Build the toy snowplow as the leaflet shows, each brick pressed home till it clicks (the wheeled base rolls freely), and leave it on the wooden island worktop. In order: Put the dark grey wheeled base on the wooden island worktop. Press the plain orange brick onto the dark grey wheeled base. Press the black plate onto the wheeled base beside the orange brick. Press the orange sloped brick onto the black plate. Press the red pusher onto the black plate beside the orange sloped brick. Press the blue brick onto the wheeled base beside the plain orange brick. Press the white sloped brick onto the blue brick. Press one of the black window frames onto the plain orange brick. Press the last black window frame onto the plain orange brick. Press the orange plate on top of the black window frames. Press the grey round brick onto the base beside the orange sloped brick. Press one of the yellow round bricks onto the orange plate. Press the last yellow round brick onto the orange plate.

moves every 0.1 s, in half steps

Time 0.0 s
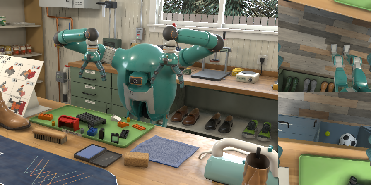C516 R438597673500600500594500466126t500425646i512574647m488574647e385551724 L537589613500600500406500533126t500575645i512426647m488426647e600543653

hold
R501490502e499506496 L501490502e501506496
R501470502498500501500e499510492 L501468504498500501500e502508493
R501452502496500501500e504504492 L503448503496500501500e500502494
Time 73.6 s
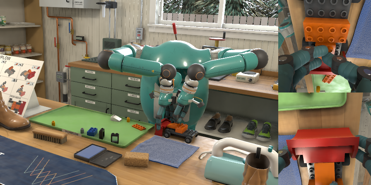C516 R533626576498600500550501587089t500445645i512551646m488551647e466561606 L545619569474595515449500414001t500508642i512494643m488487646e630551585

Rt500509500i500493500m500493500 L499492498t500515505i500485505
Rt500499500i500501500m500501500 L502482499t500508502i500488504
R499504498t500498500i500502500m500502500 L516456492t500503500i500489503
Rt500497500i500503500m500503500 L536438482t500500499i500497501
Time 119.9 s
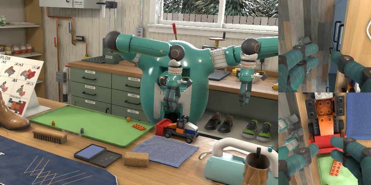C516 R537604574498600496444496418017t500482646i512517647m488517647e474540608 L615595568500600500450500413018t500518646i512482647m488484647e673538617

R385500532506528498500e397488543
R389510530505530497500e401498548
R395518528503530498500
R413534524504520500500
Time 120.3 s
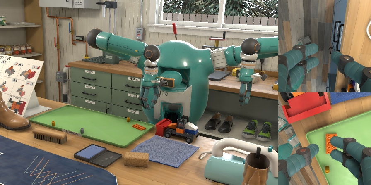C516 R514607580500600499427500432017t500482646i512517647m488516647e452539618 L614595568500600500450500413018t500518646i512482647m488484647e673538616

R441542516
R468542509
R490530504
R498514501
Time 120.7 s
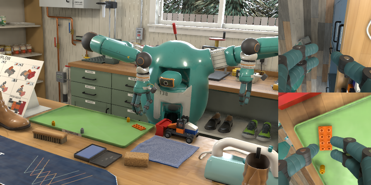C516 R507615582500600500426500432017t500482646i512517647m488516647e445543622 L615595568500600500450500413018t500518646i512482647m488484647e673538616

R500504500
hold
hold
R498508501
R495520503
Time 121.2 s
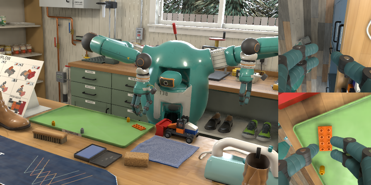C516 R507617582500600500426500432017t500482646i512517647m488516647e445544622 L615595568500600500450500413018t500518646i512482647m488484647e673538616

R489538509
R487550513
R490548511
R493540504e496512500
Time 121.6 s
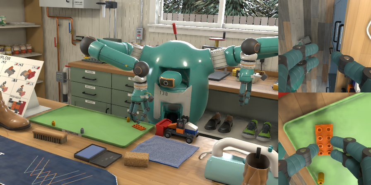C516 R505626584500600500426500432017t500482646i512517647m488516647e443548622 L614595568500600500450500413018t500518646i512482647m488484647e673538616

R497530502
R501520502
R501510502
hold
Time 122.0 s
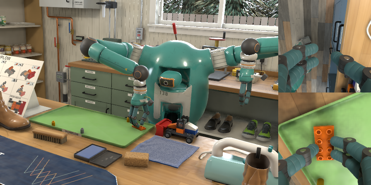C516 R505630585500600500427500432017t500482646i512517647m488516647e443550622 L615595568500600500450500413018t500518646i512482647m488484647e673538616

hold
Rt500504500i500496500m500495500
Rt500505500i500495500
Rt500505500i500495500m500494500
Rt500505500i500495500m500494500
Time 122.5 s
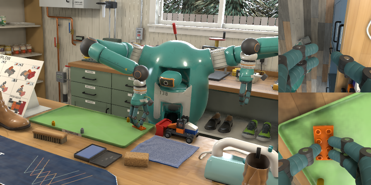C516 R505630585500600500427500432009t500487646i512513647m488512647e443550622 L615595568500600500450500413018t500518646i512482647m488484647e673538616

Rt500505500i500495500m500494500
Rt500501500i500498500m500499500
Rt500506497i500496498m500495497
Rt500512494i500492496m500490495
Rt500516492i500488495m500487494
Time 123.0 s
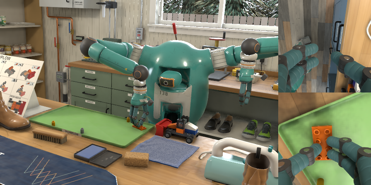C516 R505630585500600500426500432007t500487646i512511647m488511647e443550622 L614595568500600500450500413018t500518646i512482647m488484647e673538616

Rt500514493i500490495m500489495
Rt500512495i500492497m500490496
hold
hold
Ri500491496
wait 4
R500488500
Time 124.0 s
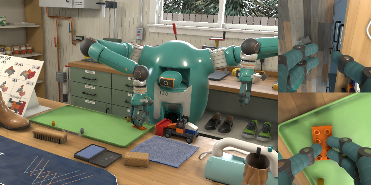C516 R505630585500600500427500432007t500487646i512511647m488511647e443550622 L614595568500600500450500413018t500518646i512482647m488484647e673538616

R499470498
R501444497
R507420496
R528406487
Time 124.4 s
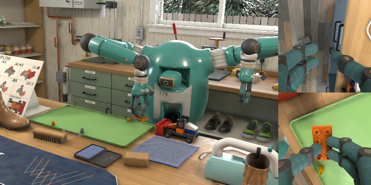C516 R506615584500600500426500432007t500487646i512511647m488511647e443544623 L614595568500600500450500413018t500518646i512482647m488484647e673538616

R548404479500494500500
R547432480500470500500e539470480
R534468483500446500500e530488481
R531486485500436500500e528502480
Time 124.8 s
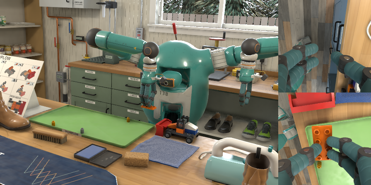C516 R515603580500600500448500415007t500487646i512511647m488511647e451538619 L615596568500600500450500413018t500518646i512482647m488484647e673538616

R534488483499434498500e531506478
R542490481499434498500e536506475
R548498479502432499500e543512471
R553498476500432500500
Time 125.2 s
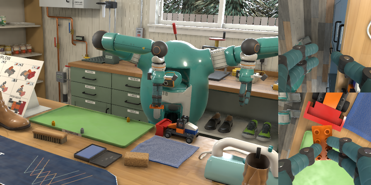C516 R525601575500600501497501400007t500487646i512511647m488511647e459540614 L615595568500600500450500413018t500518646i512482647m488484647e673538616

R555498475498434501500
R555502475500434500500
R553500476499434498500
R547500477499434498500
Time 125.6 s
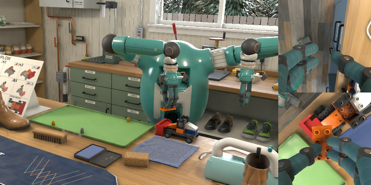C516 R537601570500600501545501411007t500487646i512511647m488511647e471543608 L615595568500600500450500413018t500518646i512482647m488484647e673538616

R540500482500434500500e544506484
R534502486500434500500e539504487
R532502487500436500500
R539502483499452498500
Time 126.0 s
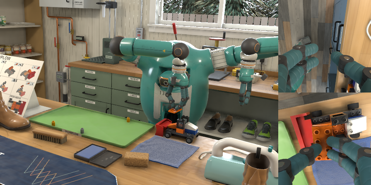C516 R545601567499600501582501442007t500487646i512511647m488511647e480545605 L614595568500600500450500413018t500518646i512482647m488484647e673538616

R546506478499470498500
R540508482
R528508487498496501500
R513506494
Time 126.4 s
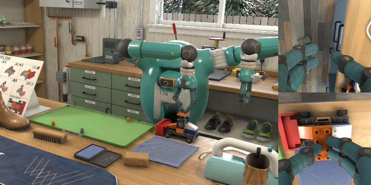C516 R552603563499600500587501450007t500487646i512511647m488511647e489547603 L615595568500600500450500413018t500518646i512482647m488484647e673538616

hold
R500500500
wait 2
R501508502
R502514503499500503500
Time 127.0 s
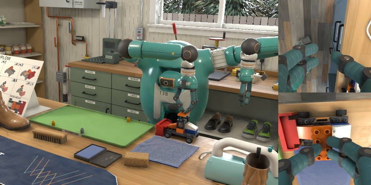C516 R553604563499600500587501450007t500487646i512511647m488511647e489548603 L615595568500600500450500413018t500518646i512482647m488484647e673538616

R502516503
R501514502498500501500
hold
hold
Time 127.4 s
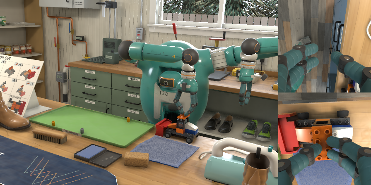C516 R553607564498600499587502450007t500487646i512511647m488511647e490549603 L615595568500600500450500413018t500518646i512482647m488484647e673538616

hold
R500502500
R499504498
hold
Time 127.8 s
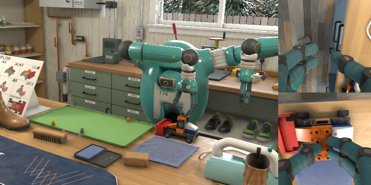C516 R553607563498600499587502450007t500487646i512511647m488511647e490549602 L615595568500600500450500413018t500518646i512482647m488484647e673538616

R500502500
R501502502
R500504500
R500506500
R500508500
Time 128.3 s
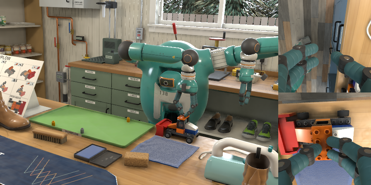C516 R553608564498600499587502450007t500487646i512511647m488511647e490549602 L615595568500600500450500413018t500518646i512482647m488484647e673538616

R500512500t500514494i500490496m500489495
R498516501t500516492i500489495m500487494
R498518501t500517492i500488495m500486494
R500518500
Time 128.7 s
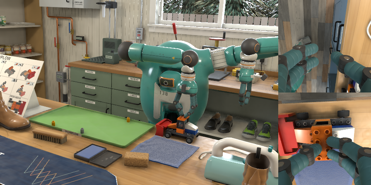C516 R553609564498600499587501450007t500487646i512511647m488511647e489550602 L614596568500600500450500413018t500518646i512482647m488484647e673538616

hold
hold
hold
R498508501t500516493i500489496m500488495
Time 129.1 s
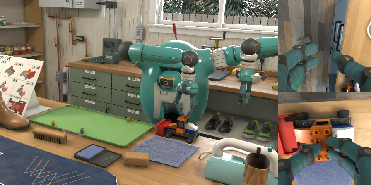C516 R553609563498600499587501450007t500487646i512511647m488511647e490550602 L614596568500600500450500413018t500518646i512482647m488484647e673538616

R500502500t500508496i500496498m500495497
Rt500498499i500503500m500503499
Rt500495500i500506500m500506500
Rt500494500i500507500m500507500
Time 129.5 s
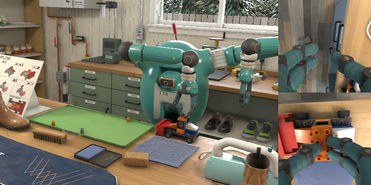C516 R553609563498600499587502450010t500486645i512513646m488513646e490550602 L615595568500600500450500413018t500518646i512482647m488484647e673538616

R500498500m500505500
R500486500t500498500i500502500m500502500
R493476500t500499500i500501500m500501500e498480504
R461476498
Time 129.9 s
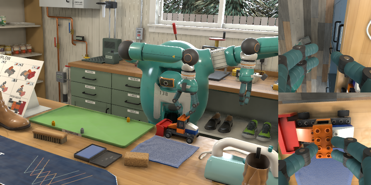C516 R552606563497600499587502450019t500481646i512518646m488517646e489548603 L615595568500600500450500413018t500518646i512482647m488484647e673538616

R426484499501500502500
R396498499503500505500
R381506499506498510500e422498518
R377512500507498512500e424498522
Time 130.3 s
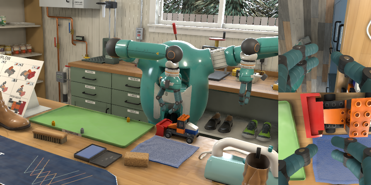C516 R531605563494600501587506451020t500481646i512518646m488518646e474547606 L614595568500600500450500413018t500518646i512482647m488484647e673538616

R374514499506500510500e422502526
R372514500505500508500e423506532
R372514500504500507500e428504536
R376512498504500507500e437504535
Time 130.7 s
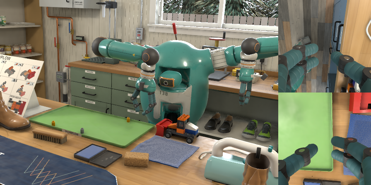C516 R503607563488599505586513451020t500481646i512518646m488518646e457547613 L614595568500600500450500413018t500518646i512482647m488484647e673538617

R372518500507500507500e441508535
R374514499505500508500e449504535
R373514497505500508500e453504534
R376516498506498510500
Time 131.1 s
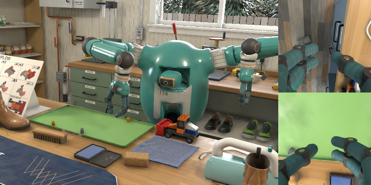C516 R475610563482598510585520452020t500481646i512518646m488518646e445549621 L615595568500600500450500413018t500518646i512482647m488484647e673538616

R379516498506498510500
R393514499505500508500
R410516500
R436516500500500504500
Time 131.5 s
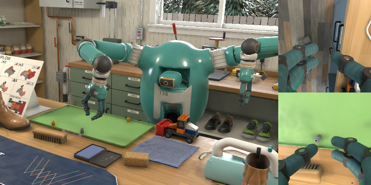C516 R451614563477596514584527453020t500481646i512518646m488518646e438551626 L614595568500600500450500413018t500518646i512482647m488484647e673538616

R464512499
R486508500
hold
hold
hold
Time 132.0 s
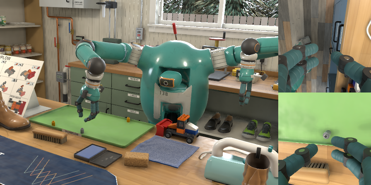C516 R446616563476596513584528453020t500481646i512518646m488518646e437552627 L614595568500600500450500413018t500518646i512482647m488484647e673538616

hold
R502500499
hold
R502500499
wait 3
R497508502
R492520505
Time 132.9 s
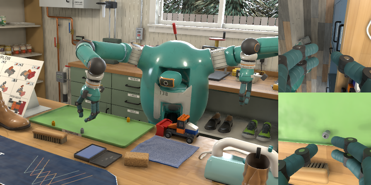C516 R446616563476596513584528453020t500481646i512518646m488518646e437553627 L615595568500600500450500413018t500518646i512482647m488484647e673538616

R484536508e493508507
R480546510
R488546507
R497540502
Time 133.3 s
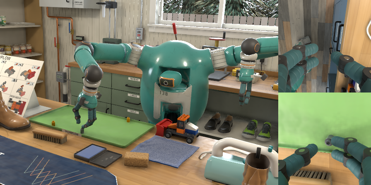C516 R442625565476596513584528453020t500481646i512518646m488518646e435556628 L614595568500600500450500413018t500518646i512482647m488484647e673538616

R500530500
R500520500
R500510500
hold
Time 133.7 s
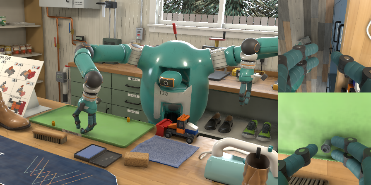C516 R442630565476596513584528453020t500481646i512518646m488518646e435558627 L614595568500600500450500413018t500518646i512482647m488484647e673538616

R500500500
Rt500504500i500496500m500496500
Rt500505500i500495500
Rt500505500m500495500
Rt500505500i500495500m500495500
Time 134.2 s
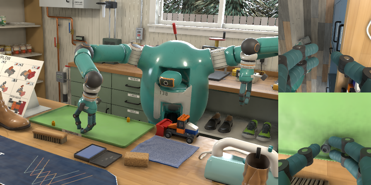C516 R442630565476596513584528453011t500485646i512514646m488514646e435558628 L615595568500600500450500413018t500518646i512482647m488484647e673538616

Rt500505500i500495500m500495500
Rt500503500i500495500m500495500
Rt500502499i500499499m500499499
Rt500505497i500497498m500497498
Rt500508497i500496498m500496498
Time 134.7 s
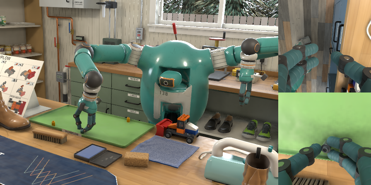C516 R442630565476596513584528453008t500487646i512512647m488512647e435558628 L615595568500600500450500413018t500518646i512482647m488484647e673538616

Rt500507497
Rm500495498
Ri500495498
hold
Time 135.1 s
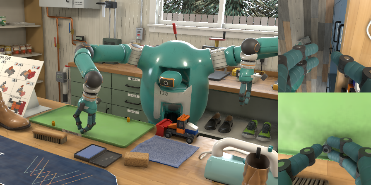C516 R442630565476596513584528453006t500488645i512512646m488512646e435558628 L615595568500600500450500413018t500518646i512482647m488484647e673538616

R500498500
R500488500
R506474501
R533466503
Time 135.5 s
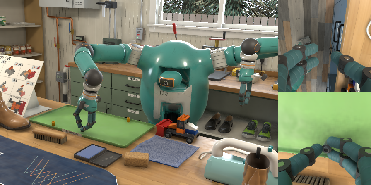C516 R443627565476596513584528453006t500488645i512512646m488511646e435557628 L614595568500600500450500413018t500518646i512482647m488484647e673538616

R564462507500496500500
R589464510500478500500e516474488
R606470511502460499500e521474484
R617472514502456499500
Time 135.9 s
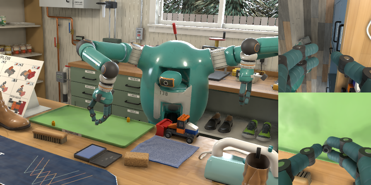C516 R461619567474596509591528468006t500488645i512512646m488511646e439552625 L614595568500600500450500413018t500518646i512482647m488484647e673538616

R618474515500462500500
R622476513500466500500
R622476513502466499500
R623474515502466499500e558482461
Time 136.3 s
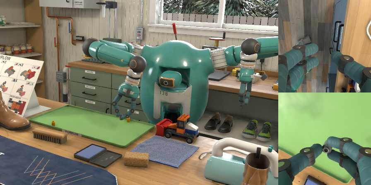C516 R488614570472596502596528494006t500488645i512512646m488511646e448549618 L614595568500600500450500413018t500518646i512482647m488484647e673538616

R623474515499466498500e566478463
R622474513499466498500
R622474513502464499500
R617478514502460499500
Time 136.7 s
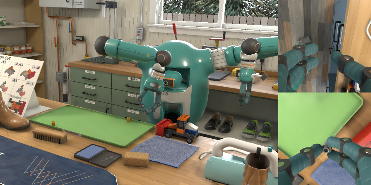C516 R515608573473596495594528520006t500488645i512512646m488511646e464546609 L615595568500600500450500413018t500518646i512482647m488484647e673538616

R615478513499456498500
R599482511499466498500e574486482
R582488510500482500500
R555496505500492500500
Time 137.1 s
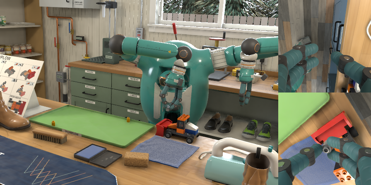C516 R538604575475596488586528542006t500488645i512512646m488511646e481543605 L615595568500600500450500413018t500518646i512482647m488484647e673538616

R535502504
R514504500
hold
R500500500
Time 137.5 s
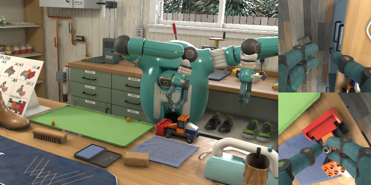C516 R542605576475596488586528543006t500488645i512512646m488511646e485544604 L614595568500600500450500413018t500518646i512482647m488484647e673538616

hold
hold
R503504501501500497500
R504512502501500494500
R502528503
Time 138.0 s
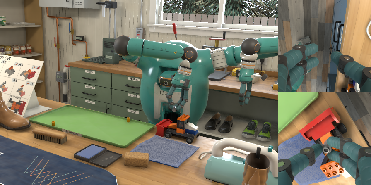C516 R543606576477597488586526543006t500488645i512512646m488511646e484545604 L615595568500600500450500413018t500518646i512482647m488484647e673538616

R501542502501500497500
R503548501
R500548500
R500540500
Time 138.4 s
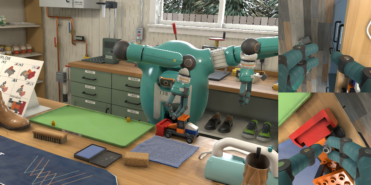C516 R543616576478597488587525544006t500488645i512512646m488511646e484551603 L615595568500600500450500413018t500518646i512482647m488484647e673538616

R499532498
R499522498
R500514500
R500506500
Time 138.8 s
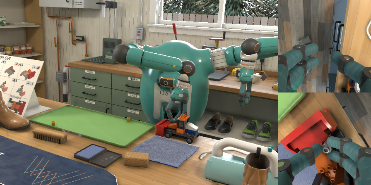C516 R543621576478597488587525544006t500488645i512512646m488511646e484554602 L614595568500600500450500413018t500518646i512482647m488484647e673538616

hold
hold
R500500500
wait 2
R500502500
hold
